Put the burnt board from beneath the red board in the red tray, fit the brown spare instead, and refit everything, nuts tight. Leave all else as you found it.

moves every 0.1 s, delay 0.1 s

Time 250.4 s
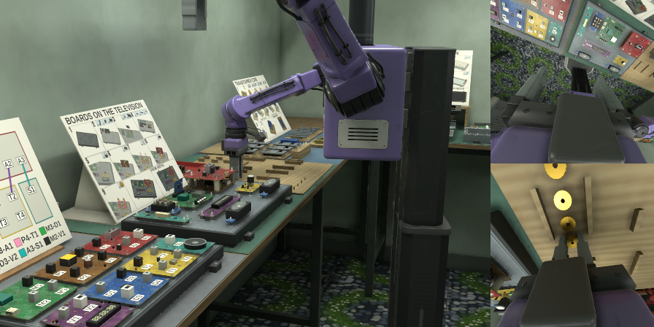C512 R493613730500600500532500595021e568530756 L475497583500600500512500599094e523474522

R500499500
R500491500
R500480500
R500463500
R500449499
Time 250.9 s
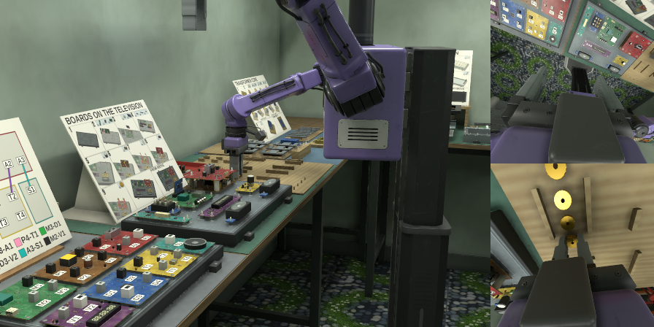C512 R493611730500600500532500595021e569529756 L474498584500600500512500599094e523474522

R500440498500497500500
R499440494500491499500
R498453484500473499500
R495469472500454499500
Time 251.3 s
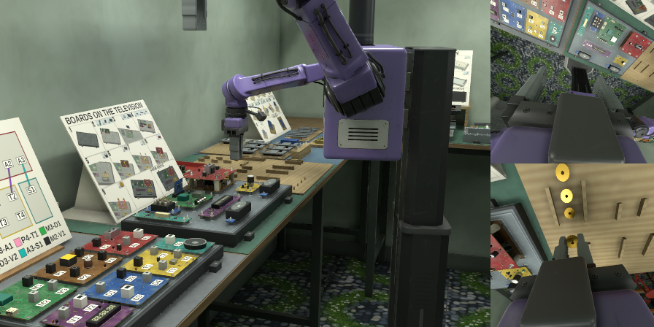C512 R493595730499600500530500596021e572527756 L475498583500600500512500599094e523474522

R494484461500438499500
R492493456500429500500e473508498 Le500500500
R492497454500425500500
R493500453500424500500
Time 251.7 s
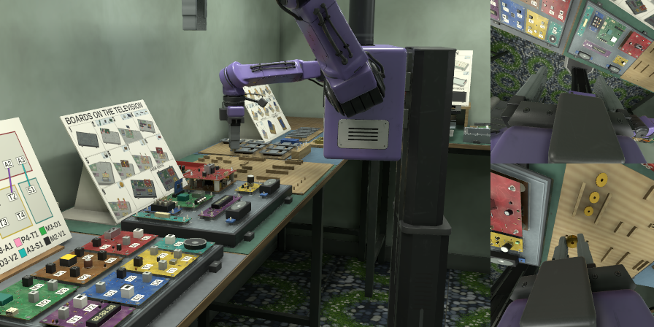C512 R491587720500600500474500597021e567527756 L475498583500600500512500599094e523474522

R493500452500424500500
R493500452500423500500
R492500452500423500500e463513490
R492500453499423500500e462515487
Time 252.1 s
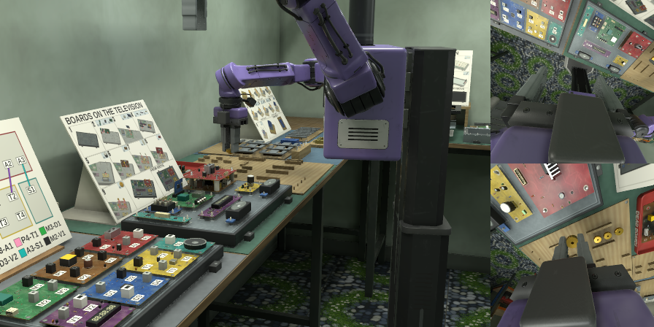C512 R489587705500600500411500546021e557530754 L475497584500600500512500599094e523474522

R492500453499423500500e463516486
R492499453499423500500e462516483
R493500452500423500500e461515481
R493499452500423501500e462517478
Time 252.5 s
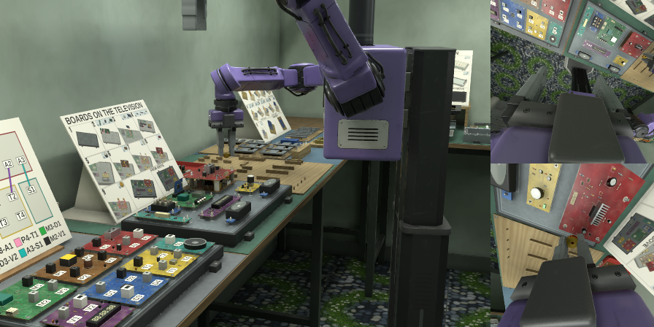C512 R486587690500600500406500465021e545535750 L475498583500600500512500599094e523474522

R493500452500423501500e463517476
R492500453499423500500e464521472
R492500453499424500500e465520470
R493501455499427500500e468521468
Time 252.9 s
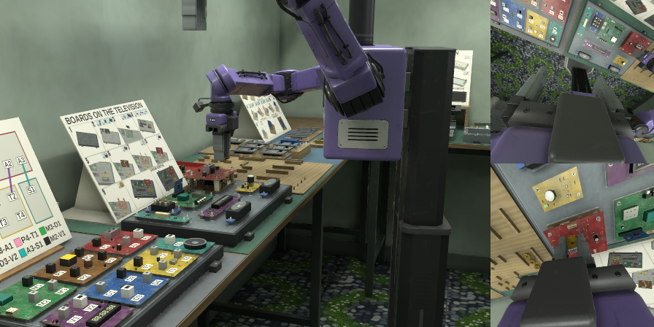C512 R484587675500600500463500407021e533540743 L475497583500600500512500599094e523474522

R495506464500442501500e477520474
R496511475500459501500
R498511487500478501500
R499507494
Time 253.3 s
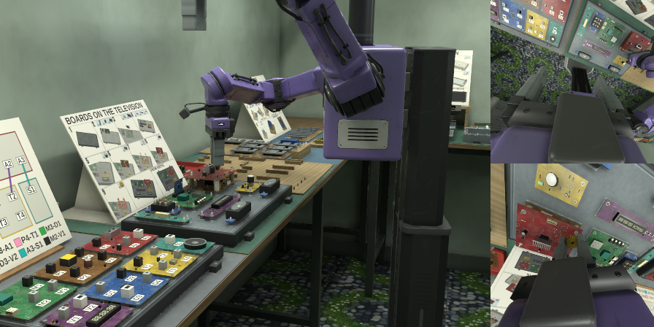C512 R482588663500600500531500405021e524546735 L474498583500600500512500599094e523474522

R500503498499496500500
hold
hold
hold
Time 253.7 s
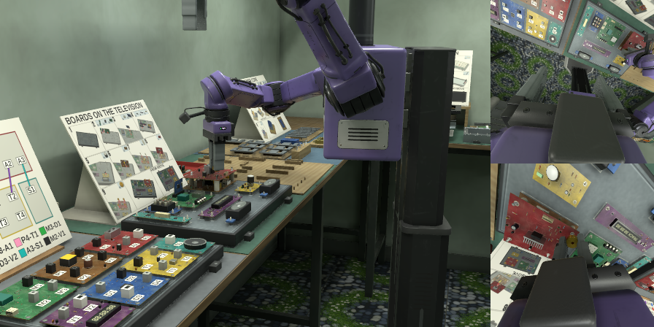C512 R482590662500600500540500408021e524548733 L475497584500600500512500599094e523474522

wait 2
R500504500
R500508500
R500511500
R500511500
